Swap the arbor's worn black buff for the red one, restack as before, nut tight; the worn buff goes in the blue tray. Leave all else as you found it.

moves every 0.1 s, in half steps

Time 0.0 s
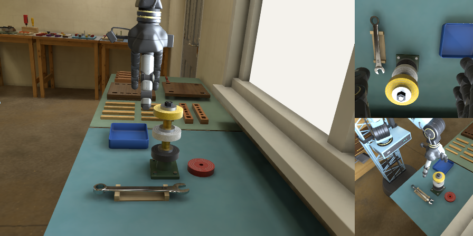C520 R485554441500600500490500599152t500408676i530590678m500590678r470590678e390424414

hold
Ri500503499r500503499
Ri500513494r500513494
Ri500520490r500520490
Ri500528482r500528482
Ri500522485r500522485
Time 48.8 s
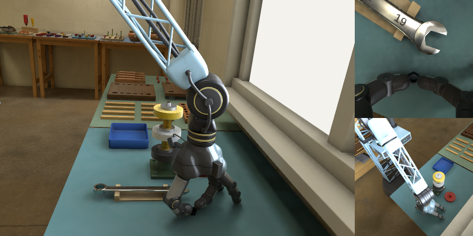C520 R519609390501600500581499559012t500481658i530616663m500516660r470616663e435460393

Ri500498501
Rt500498500m500502500r500498501
Rt500498500m500502500
Rt500494500i500501500m500506500r500501500
Ri500506496r500505496
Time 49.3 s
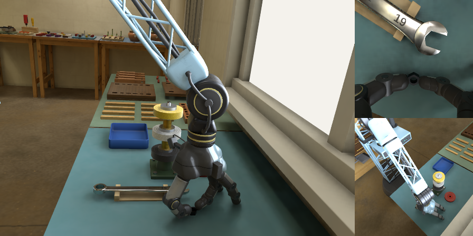C520 R519609390500600500581499559017t500479658i530615664m500519660r470615664e435460393

Rt500496500i500506496r500507495
Ri500507495r500508494
R500490500i500505496
R500476500i500504497r500503497
R501460499
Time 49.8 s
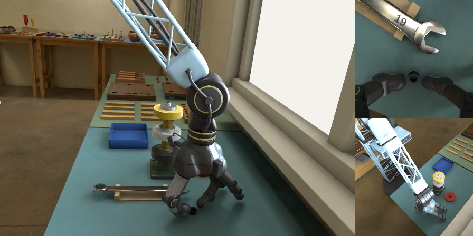C520 R519607390501600500581499559025t500475658i530623658m500523660r470623658e435459393

R500454500
R501462501r500501499
R500480500
Rr500501500
hold
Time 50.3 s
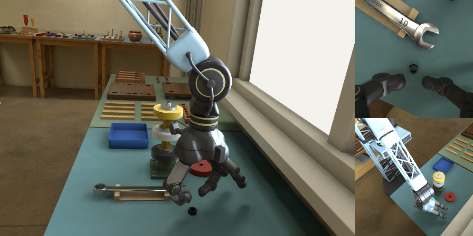C520 R519600390500600500581499559025t500475658i530625657m500523660r470625656e432456394

hold
R500466503t500498500m500502500
R498432507t500495500m500505500
R494398514t500491500m500509500
R489392523499498501500t500489502m500511502
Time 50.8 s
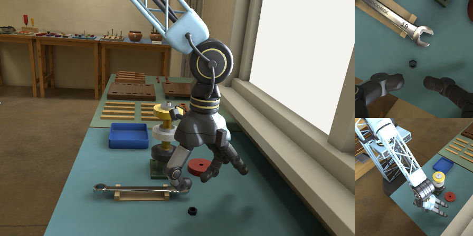C520 R519589391501600500581499559033t500471658i530625657m500527660r470625657e426450395

R485392537499496501500t500488507m500512507
R479398554501494501500t500489510m500510510
R472408571501492501500
R467420580501490501500t500496504
R464436591499490501500
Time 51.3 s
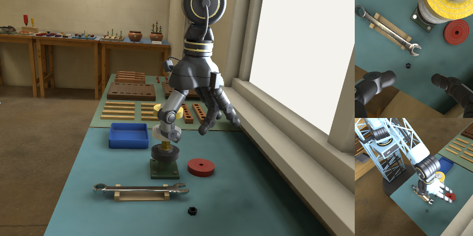C520 R513564405501600500577499564061t500457668i530625657m500541670r470625657e413437403

R460450600499490501500t500497502
R460462605501490501500t500499500
R459470604501488501500t500501499
R464476591501490501500
R470482575501492501500
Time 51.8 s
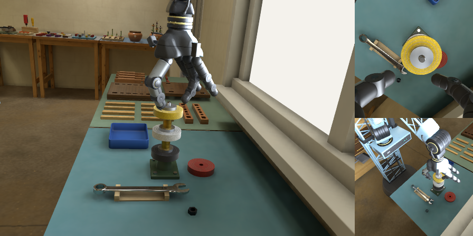C520 R503555431501600500571500571062t500456669i530625657m500541670r470625657e403430413

R482490543
hold
R500500500500500500500
hold
hold
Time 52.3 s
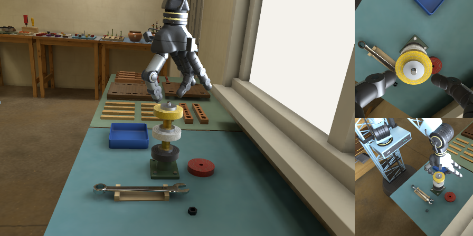C520 R501553436501600500570500572061t500457668i530625657m500541670r470625657e402429415

R500516500t500503495m500497495
R500530500t500505492m500495492
R500534500t500504493
R501526499t500502495m500498495
R500518500t500501498m500499498
